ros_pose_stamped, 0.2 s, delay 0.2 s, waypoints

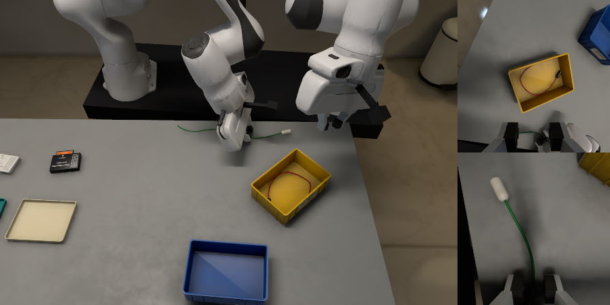R 345 71 23, 6 44 -90, 99 -13 0, 19. L 452 243 190, 36 -15 -92, 51 -80 33, 30. Camera 969 87 731, -61 -7 -79, -10 99 -1
right_pose: {position: {x: 0.3447, y: 0.0705, z: 0.0228}, orientation: {x: -0.730, y: -0.644, z: -0.171, w: 0.149}}
right_gripper: {position: 0.0190}
left_pose: {position: {x: 0.4523, y: 0.2430, z: 0.1903}, orientation: {x: 0.936, y: 0.291, z: 0.155, w: 0.126}}
left_gripper: {position: 0.0300}

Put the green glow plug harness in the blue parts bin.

right_pose: {position: {x: 0.3449, y: 0.0727, z: 0.0175}, orientation: {x: -0.731, y: -0.643, z: -0.173, w: 0.149}}
left_pose: {position: {x: 0.4520, y: 0.2421, z: 0.1908}, orientation: {x: 0.936, y: 0.291, z: 0.155, w: 0.126}}
